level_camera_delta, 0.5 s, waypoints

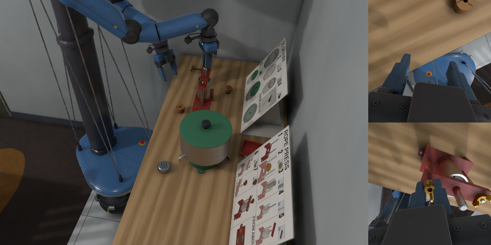R 101 854 1220, 0 100 0, 32 0 -95, 17. L -74 978 1299, 23 94 -25, -74 0 -68, 64. Base. Camera 1083, 0 71 70, 100 0 0

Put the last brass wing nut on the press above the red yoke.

R500507500500500500483 L500500500500500500500 B500500500
